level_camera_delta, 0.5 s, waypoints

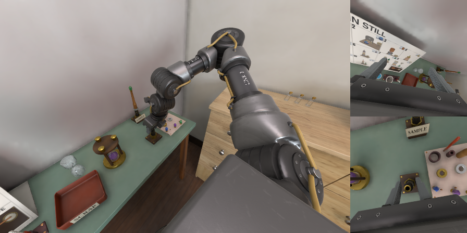R -117 422 418, -34 91 23, 57 0 82, 37. L -551 163 8, -22 78 59, 51 -43 75, 110. Base. Head -42 39. Camera 491, 0 63 77, 100 0 0

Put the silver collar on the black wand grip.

R514412501500508500500 L500500500 B500500500 E501500
